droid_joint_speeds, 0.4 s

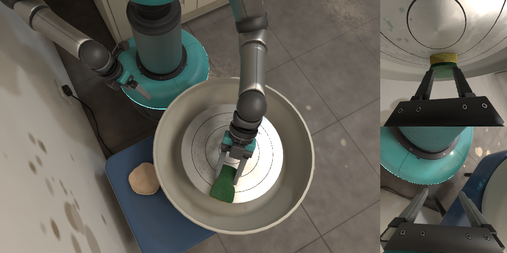R joints 19 39 -72 118 41 -70 84, 186 -14 39, -8 34 -94, 26 92 31, 80. L joints -14 19 18 113 29 -64 -9, 389 333 115, 65 0 -76, 0 100 0, 41. Torso joints 9. Camera 525 262 903, -30 -8 -95, -29 96 1

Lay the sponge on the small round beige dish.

[0.00, 0.00, 0.00, 0.00, 0.00, 0.00, 0.00, 0.00, -0.41, -0.04, 0.16, 0.29, 0.11, 0.09, -0.04, 0.53, 0.000]
